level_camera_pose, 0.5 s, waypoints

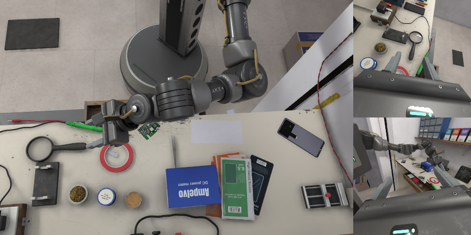R -331 551 605, 85 7 -51, -47 -30 -83, 110. L -185 697 208, -76 64 -12, -15 0 99, 56. Camera 849, 7 93 35, 100 -7 0
R417638401585507449453470417110 L454674302424564488485500599056

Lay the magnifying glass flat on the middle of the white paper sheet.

L439700302433574494492500600056
